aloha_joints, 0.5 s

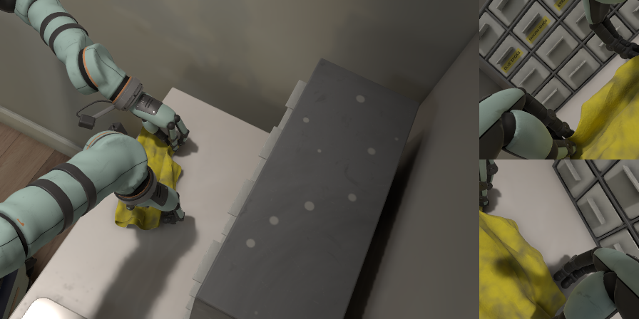R joints 123 19 -109 67 -99 66 -126, 593 79 31, -27 1 -96, 96 3 -27, 52, tips 13 7 104, 18 71 105, 3 71 105. L joints 40 59 -27 115 37 -56 62, 614 223 25, 45 -14 -88, -86 20 -47, 0, tips 12 -30 105, 19 -39 105, 4 -41 105. Torso joints 139. Camera 668 -277 874, 7 50 -86, 98 11 14
[0.695, 1.023, -0.468, 2.007, 0.649, -0.973, 1.088, 0.00, 0.012, -0.030, 0.105, 0.019, -0.039, 0.105, 0.004, -0.041, 0.105, 2.146, 0.326, -1.901, 1.171, -1.720, 1.159, -2.196, 0.64, 0.013, 0.007, 0.104, 0.018, 0.071, 0.105, 0.003, 0.071, 0.105, 0.139]

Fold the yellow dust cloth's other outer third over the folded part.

[0.696, 1.022, -0.468, 2.005, 0.649, -0.971, 1.087, 0.01, 0.014, -0.045, 0.099, 0.017, -0.030, 0.099, 0.004, -0.035, 0.102, 2.101, 0.315, -1.858, 1.074, -1.651, 1.184, -2.294, 0.56, 0.013, 0.012, 0.104, 0.018, 0.068, 0.105, 0.003, 0.067, 0.105, 0.139]
